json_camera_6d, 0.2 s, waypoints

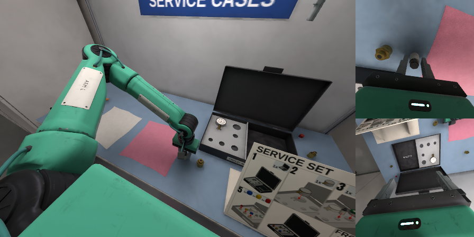R 382 -234 267, 0 73 68, -90 -30 32, 110. L 36 178 590, 1 73 69, -91 -28 31, 35. Base. Head 26 43. Camera 568, 0 -73 -69
{"right": {"position": [0.382, -0.234, 0.267], "rotation": [-0.434, 0.617, -0.657, -0.901, -0.296, 0.318], "gripper": 0.110}, "left": {"position": [0.036, 0.178, 0.590], "rotation": [-0.421, 0.624, -0.658, -0.907, -0.284, 0.310], "gripper": 0.035}, "base": [0.000, 0.000, 0.000], "head": [0.449, 0.751]}

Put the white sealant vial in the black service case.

{"right": {"position": [0.381, -0.234, 0.267], "rotation": [-0.434, 0.617, -0.656, -0.901, -0.296, 0.317], "gripper": 0.110}, "left": {"position": [0.036, 0.178, 0.589], "rotation": [-0.421, 0.624, -0.659, -0.907, -0.285, 0.311], "gripper": 0.032}, "base": [0.000, 0.000, 0.000], "head": [0.449, 0.753]}
